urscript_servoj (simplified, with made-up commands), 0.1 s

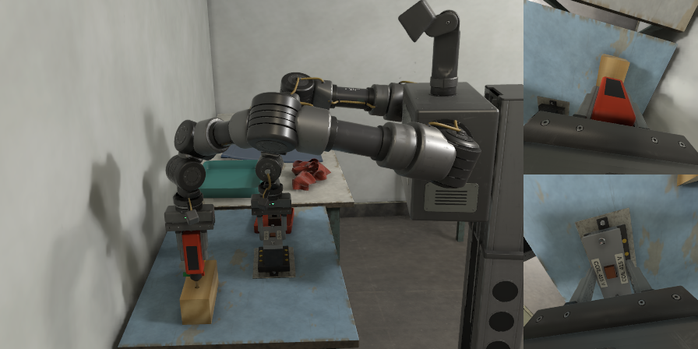R joints 100 -5 -112 88 -67 11 -96, 494 14 90, 0 -1 -100, 99 15 0, 53. L joints 110 20 -129 69 -67 28 57, 641 282 163, 0 0 -100, 99 16 0, 42. Torso joints 716. Base. Camera 258 1355 749, 18 -93 -33, -98 -17 -5
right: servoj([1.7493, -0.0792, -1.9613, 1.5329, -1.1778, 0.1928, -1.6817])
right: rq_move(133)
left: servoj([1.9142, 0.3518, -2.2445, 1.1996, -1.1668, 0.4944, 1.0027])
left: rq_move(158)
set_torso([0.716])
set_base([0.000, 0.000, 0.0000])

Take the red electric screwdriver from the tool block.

right: servoj([1.7476, -0.0778, -1.9626, 1.5352, -1.1768, 0.1893, -1.6809])
right: rq_move(103)
left: servoj([1.9168, 0.3524, -2.2436, 1.2022, -1.1684, 0.4943, 1.0040])
left: rq_move(181)
